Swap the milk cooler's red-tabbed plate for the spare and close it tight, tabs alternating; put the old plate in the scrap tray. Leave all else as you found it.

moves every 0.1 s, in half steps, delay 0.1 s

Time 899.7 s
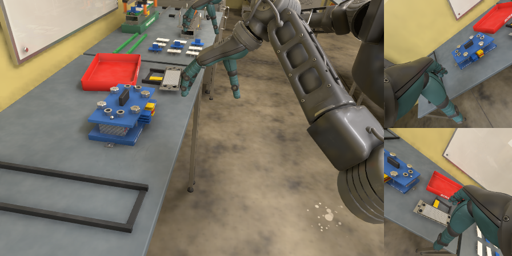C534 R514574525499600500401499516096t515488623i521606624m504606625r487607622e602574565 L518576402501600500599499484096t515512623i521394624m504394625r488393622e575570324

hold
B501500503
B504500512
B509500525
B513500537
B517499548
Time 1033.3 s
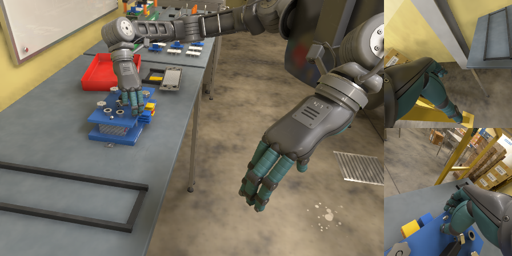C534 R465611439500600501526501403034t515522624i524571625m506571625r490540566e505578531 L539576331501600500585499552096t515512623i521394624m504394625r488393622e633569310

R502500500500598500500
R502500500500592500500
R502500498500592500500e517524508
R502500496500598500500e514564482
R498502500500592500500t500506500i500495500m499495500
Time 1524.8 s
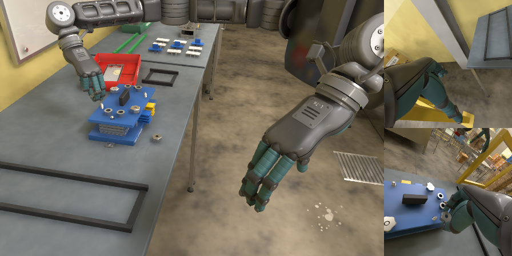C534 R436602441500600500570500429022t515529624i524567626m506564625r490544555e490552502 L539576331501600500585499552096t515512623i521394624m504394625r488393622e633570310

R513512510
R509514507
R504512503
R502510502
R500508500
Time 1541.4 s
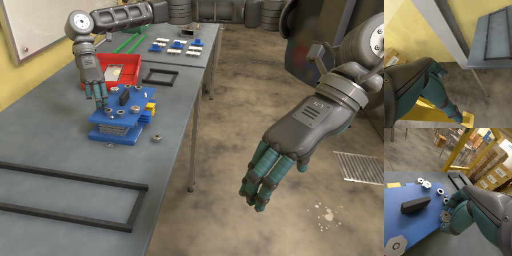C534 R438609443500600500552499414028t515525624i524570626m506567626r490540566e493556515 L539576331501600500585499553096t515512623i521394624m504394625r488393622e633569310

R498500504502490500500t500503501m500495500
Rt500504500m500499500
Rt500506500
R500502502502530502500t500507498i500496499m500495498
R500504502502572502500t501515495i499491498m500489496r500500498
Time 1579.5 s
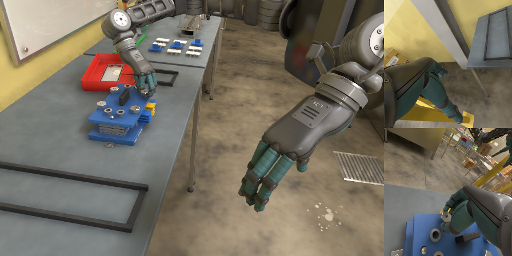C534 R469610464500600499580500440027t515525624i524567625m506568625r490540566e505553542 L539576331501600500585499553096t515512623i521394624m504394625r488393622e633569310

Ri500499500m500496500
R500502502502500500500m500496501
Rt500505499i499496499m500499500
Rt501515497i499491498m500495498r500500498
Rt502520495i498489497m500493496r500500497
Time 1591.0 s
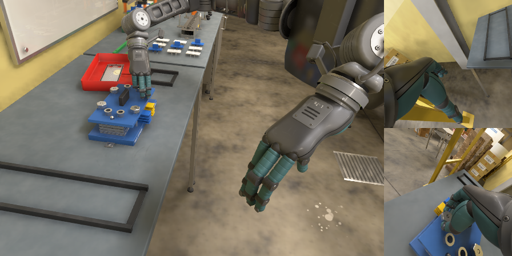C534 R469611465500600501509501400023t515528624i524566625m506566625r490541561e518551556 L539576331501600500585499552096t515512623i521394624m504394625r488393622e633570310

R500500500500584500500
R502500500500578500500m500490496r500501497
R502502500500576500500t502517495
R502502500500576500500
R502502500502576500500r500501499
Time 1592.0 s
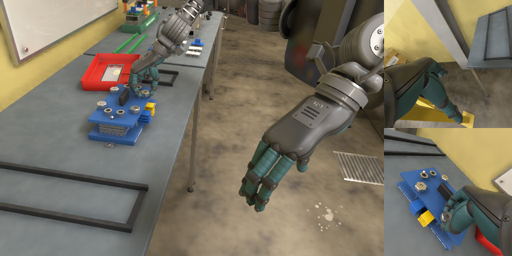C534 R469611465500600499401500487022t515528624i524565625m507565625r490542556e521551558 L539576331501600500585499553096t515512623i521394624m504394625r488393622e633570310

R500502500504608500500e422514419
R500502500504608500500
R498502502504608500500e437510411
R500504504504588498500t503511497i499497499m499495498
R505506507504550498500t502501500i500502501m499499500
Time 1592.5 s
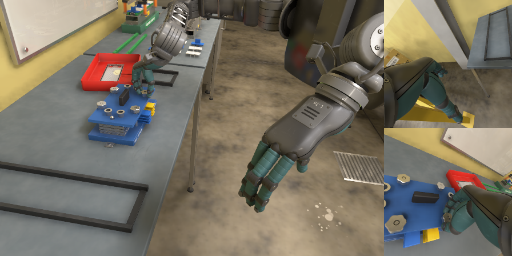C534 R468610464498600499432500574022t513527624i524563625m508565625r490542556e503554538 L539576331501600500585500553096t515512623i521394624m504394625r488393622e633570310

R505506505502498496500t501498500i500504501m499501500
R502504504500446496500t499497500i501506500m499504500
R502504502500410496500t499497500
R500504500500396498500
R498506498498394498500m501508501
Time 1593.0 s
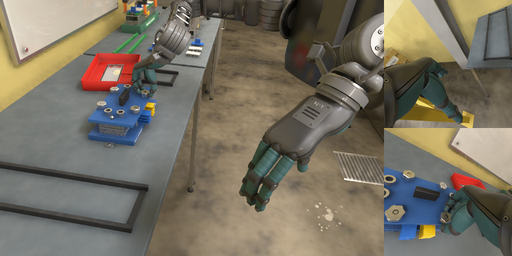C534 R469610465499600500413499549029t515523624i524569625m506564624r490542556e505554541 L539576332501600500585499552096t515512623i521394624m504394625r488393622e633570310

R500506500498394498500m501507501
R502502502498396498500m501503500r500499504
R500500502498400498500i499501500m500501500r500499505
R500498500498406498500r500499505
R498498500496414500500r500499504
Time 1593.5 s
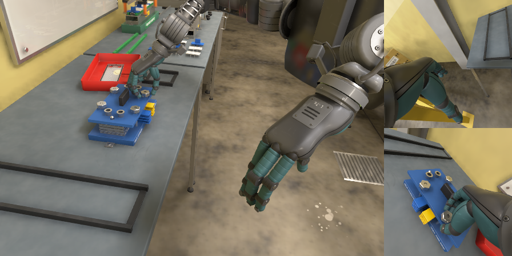C534 R469611465501600501408501460033t514522624i524570625m506571625r490541560e522550559 L539576331501600500585499552096t515512623i521394624m504394625r488393622e633570310

R498498498496420500500r500499503
R498498498498422500500r500499503
R498498500498424500500
R498500500498426500500r500500502
R498500500498424500500
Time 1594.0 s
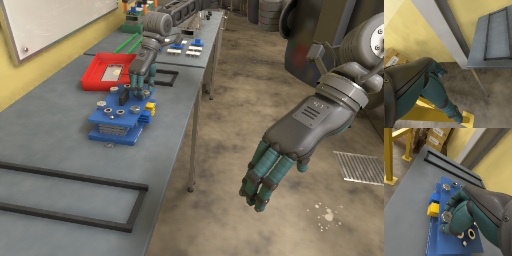C534 R469611465500600500458500409034t514522624i523571625m506572625r490540565e527549562 L539576331501600500585499553096t515512623i521394624m504394625r488393622e633570310

R500500498498418500500
R500498498498412500500
R500498498498404500500e444508452 Le500502500
R500500500500398502500t501505500i500496500m500496500
R498498500500396502500
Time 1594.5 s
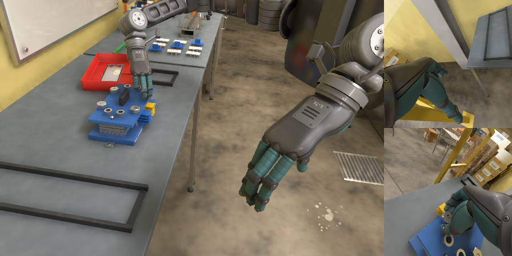C534 R469611465500600500536500407034t514522624i523571625m506572625r490540566e517551554 L539576331501600500585499553096t515512623i521394624m504394625r488393622e633570310

R500502500500412500500t500505500m500496500
R500502498500452500500t500504500i500496500m500496500
R500502500500486500500t500499500i500501500m500496500
Rm500496500
R500500502t500504499i500499500m500499500
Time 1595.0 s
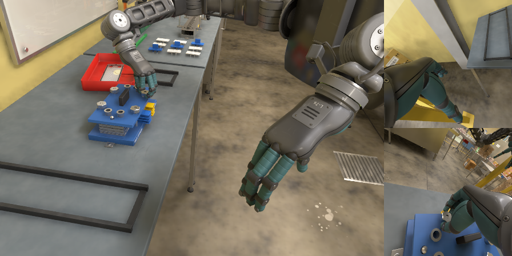C534 R469611465500600500576500435026t515526625i524568625m506566625r490540566e507553543 L539576331501600500585499552096t515512623i521394624m504394625r488393622e633570310

R500500502502516500500t501513497i499494499m500496498r500500498
R500502502502554500500t501517496i499492499m500494498r500500497
R500502502502588500500t501513497i499494499m500494498
R500502502500600500500t502515496i499493498m499493497r500500497
R502502502500600500500t503517495i499491497m499491496r500500497
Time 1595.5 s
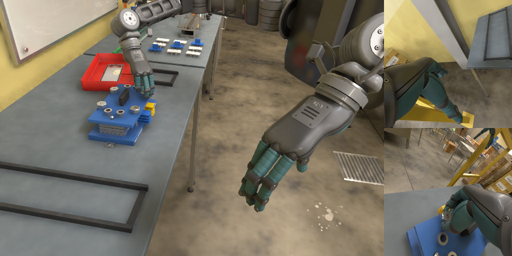C534 R469611465500600501541501409023t514529624i523567625m507566625r490540563e512552550 L539576331501600500585499552096t515512623i521394624m504394625r488393622e633570310

R502502502500594500500t503519494i499490497m499490496
R500502500500588500500t504522493i499489497m500490496r500500497
R502502500500582500500t504524492i499488497m500489496
R502502500500576500500r500501497
R502502500500574500500
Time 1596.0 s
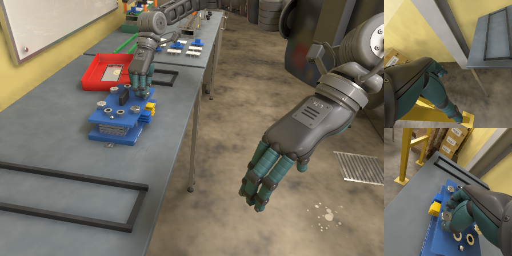C534 R469611465500600500462500408021t514529624i524566625m506565624r490540559e525549561 L539576331501600500585499552096t515512623i521394624m504394625r488393622e633570310

R502502498502574500500
R502502498502576500500i497488496r500501499
R502502498502580500500
R502504498502586500500
R502504498502592500500t505524491r499501499
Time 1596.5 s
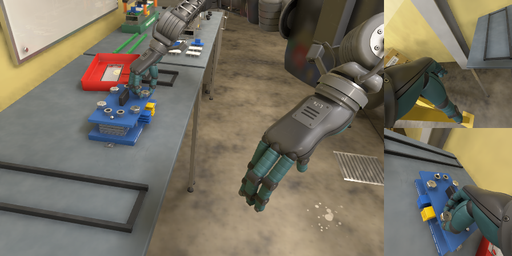C534 R469611465500600500411500454021t514529624i524566625m506565624r490542556e526549561 L539576331501600500585499552096t515512623i521394624m504394625r488393622e633570310

R500504500502598500500e433514448
R500504500502602500500
R498502500504604500500e422512419
R498502500504604500500
R498502500504604500500
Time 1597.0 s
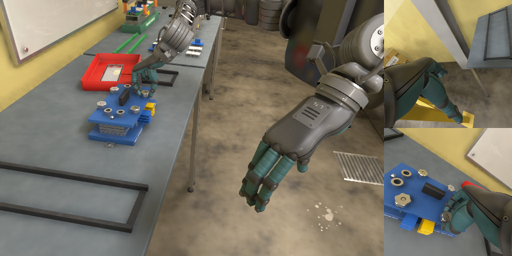C534 R469610465499600499409500541021t513528624i524565625m507564624r489543556e510553547 L539576331501600500585499553096t515512623i521394624m504394625r488393622e633570310

R500504504504594498500t506517495i499494498m499494497
R501506506504558498500t504505499i500499500m499498499
R500504504502510496500t501499500i500502500m499501500
R498502502500454496500t500497500i500504500m500503500e518484532
R500504502498414498500t500497500i500505500m500505500
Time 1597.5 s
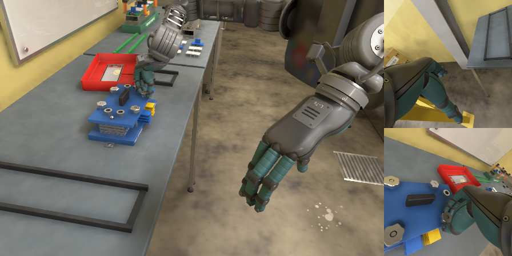C534 R469611465499600500437500577025t513525624i523566625m506564624r489543556e501556534 L539576331501600500585499552096t515512623i521394624m504394625r488393622e633570310

R500504502498396498500
R496504498498390498500i500501500m501509502
R496504497498390498500i500499500m501510503
R500502498498392498500t501498500i500499500m501504501r500499502
R502500502498398498500t501499500i500501500m500501500r500499505
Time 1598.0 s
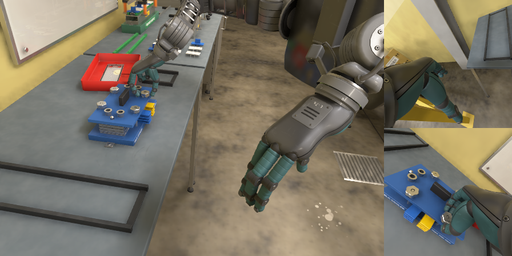C534 R469611465500600500400500495032t513523624i523569625m507571625r489543556e515552553 L539576331500600500585499552096t515512623i521394624m504394625r488393622e633570310

R500500502498404500500t501499500
R498498500496412500500t501500500r501499505
R498498498496418500500
R498498498498424500500i500500501m500501501r500499503
R498500500498426500500i500501501r500499503
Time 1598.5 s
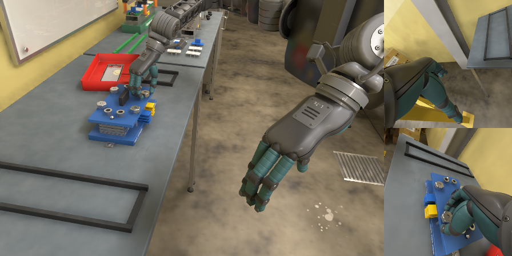C534 R469611465500600500435500424033t514522624i523571625m507571625r490541562e527549562 L539576331501600500585499553096t515512623i521394624m504394625r488393622e633570310

R498500500498426500500
R498498500498424500500r500500502
R500500498500418500500t501500500
R500500500500410500500r500500501
R500500500498402500500
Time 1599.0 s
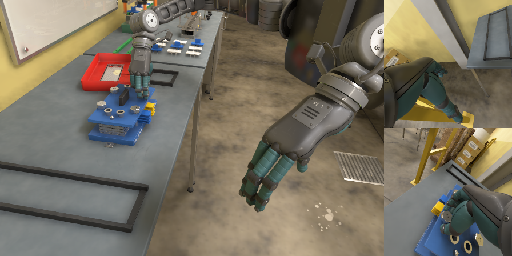C534 R469611465501600501501501400034t515522624i523571626m507572625r490540565e522550559 L539576331501600500585499553096t515512623i521394624m504394625r488393622e633570310

R500500498498396500500t500504500i500494500m500495500e437508443
R500500498498394502500
R498498498498398502500i500494500m500495500
R500502500500432500500t500503501i500498500m500495500
Rt500503500m500495499
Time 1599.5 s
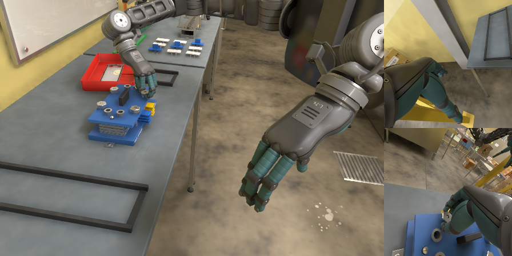C534 R469611465500600499580499439026t515526624i524567626m506567626r490540566e507553544 L539576331501600500585500553096t515512623i521394624m504394625r488393622e633570310

Rt500503499i500496499m500498499
Rt501513496i499491497m500495497r500500498
R500500502502504500500t502521493i498487496m499490496r500500497
R500500502502538500500t502522493i498487496m499489496
R500500502502580500500r500500497
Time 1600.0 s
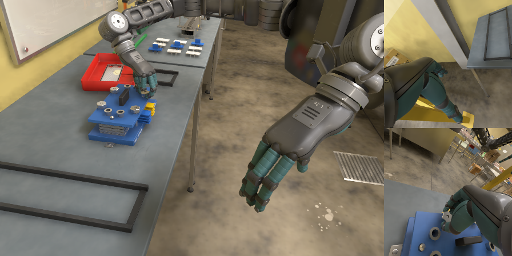C534 R469611465500600500580500440022t515528624i524565625m506564625r490540564e505554541 L539576331501600500585499553096t515512623i521394624m504394625r488393622e633570310

R500500504500602500500t502520494r500500497
R500500502500606500500t503519494m500491496
R498500502500602500500r500500497
R500500502500596500500
R500500502500590500500t504518495m500491497r500501497
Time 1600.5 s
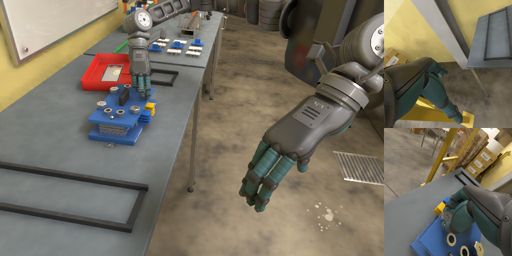C534 R469611465501600500504500400021t514528624i524565625m506565625r490540560e519551556 L539576331501600500585499552096t515512623i521394624m504394625r488393622e633570310

R500500502500582500500e537496526
R500500502500578500500 Le502496498
R502502502502576500500i498489497r500501499
R502502502502576500500
R502502502502576500500
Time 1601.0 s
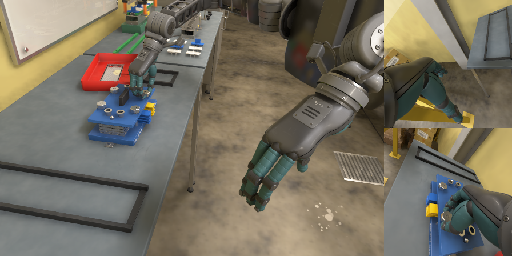C534 R469611465501600500436501423021t515528624i524565625m506565625r490542557e527549562 L539576331501600500585500553096t515512623i521394624m504394625r488393622e633569310

R502502502502582500500i498488497r500501499
R502504502502590500500
R500504500502596500500
R500504502504602500500e426514440
R500504502504606500500
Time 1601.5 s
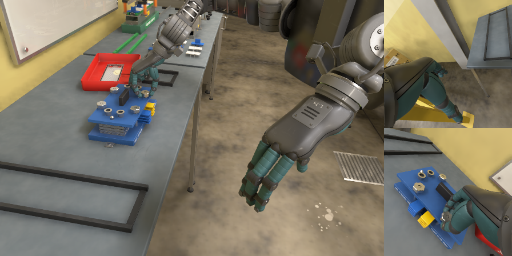C534 R469611465500600499400500493021t515528624i524564626m506564625r490543556e520551557 L539576331501600500585499553096t515512623i521394624m504394625r488393622e633569310

R500504502504606500500e423510414
R500502502504606500500t501519494m500493498
R500502504504606500500t502518495i499491497m500494498
R503504508504578498500t504509498i500497499m499496498
R505508507502536498500t504500500i500502500m499499499
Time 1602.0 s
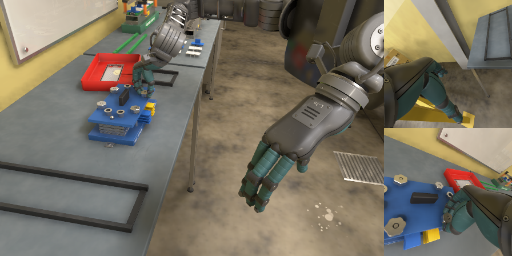C534 R468610464498600500435499576022t512527624i524562625m508565626r490543556e502555536 L539576331501600500585500553096t515512623i521394624m504394625r488393622e634569310

R503506506500480496500t502498500i499504500m499502499
R500504504498426496500t500496500i499506500m499504500
R500504502498394498500t500496500i500508500m500508501r500499503
R498504498498384498500i500507500m501512502r500499505
R493504495496382498500t500499500i500504500m501516503r500499505
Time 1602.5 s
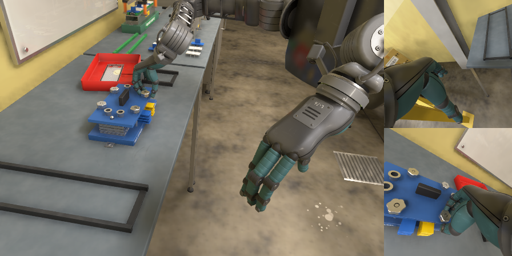C534 R470611466500600501408499540029t515522624i524571626m505560623r490542557e506554543 L539576332501600500585499552096t515512623i521394624m504394625r488393622e633569310

R493502495496382498500t500501500i500501500m502517503r500499506
R502502498496390498500m501504501r500499505
R506502499496402498500m500499500r500499504
R502502500496410500500m500497500
R501502494496414500500i500499500m501498500
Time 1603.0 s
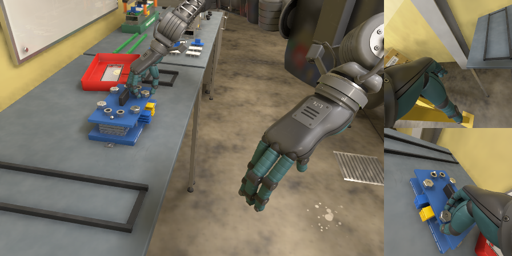C534 R469611466501600501414501448035t515522624i524573625m505571625r490540565e525550561 L539576332501600500585499552096t515512623i521394624m504394625r488393622e633569310

R499500492498418500500
R500500498498422500500
R498500500498424500500i501499500
R498500500498426500500
R500498498498422500500
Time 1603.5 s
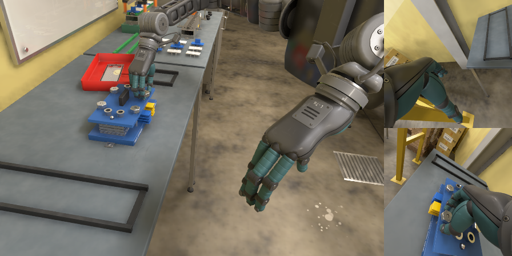C534 R469611465500600501470501405034t515522624i524571625m506571625r490540566e526549561 L539576332501600500585499553096t515512623i521394624m504394625r488393622e634569310

R500498498498412500500
R500500498498402500500t500505500i499495500m500496500e442510453 Le498500500
R498500500498394500500m500495500
R498498500498394502500i499495500m500495500
R500502500500428500500t500505500i500499500m500499500
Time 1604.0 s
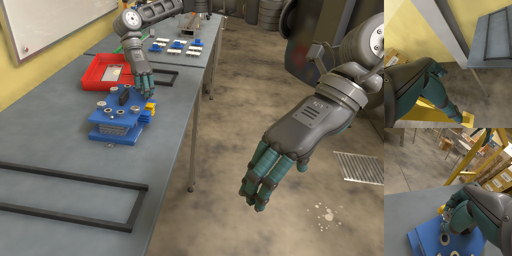C534 R469611465500600500553500415027t515526624i524568626m506568625r490540566e513552551 L539576331501600500585499553096t515512623i521394624m504394625r488393622e633569310

R500502500502470500500t499500500i500499500
Rt500507498i500496499m500497499
Rt501514496i499492498m499493498r500500497
R500500500500506500500t503521493i499488497m499489496
R500500502500542500500t504526491i498486496m499487495r500500497
